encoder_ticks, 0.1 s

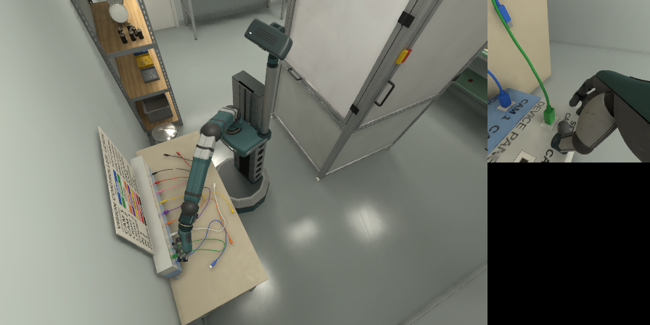R joints -33 54 66 2 -65, 747 421 179, 75 -16 -65, 18 98 -3, 18, tips 17 24 107, 17 70 108, 6 43 74. Torso joints 621. Base. Camera 651 775 1283, -36 -40 -84, -75 66 1
1670,2663,2797,2076,1313,18,17,24,107,17,70,108,6,43,74,621,0,0,2048

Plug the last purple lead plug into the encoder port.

1654,2629,2857,2049,1312,18,17,24,107,17,70,108,6,44,73,621,0,0,2048
